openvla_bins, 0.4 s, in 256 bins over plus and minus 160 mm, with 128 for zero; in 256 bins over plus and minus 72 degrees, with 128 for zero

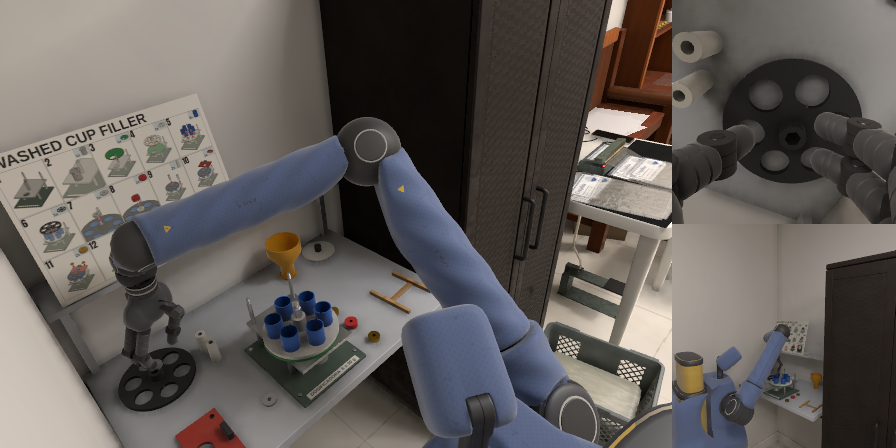R -389 276 1002, -2 82 58, -39 52 -75, 44, tips 0 -34 177, 15 33 178, -15 33 178. Base. Camera 838, -10 -84 -54

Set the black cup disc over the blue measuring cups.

106 154 145 129 117 124 73 128 128 128 128 128 128 128 128 128 128 128 128
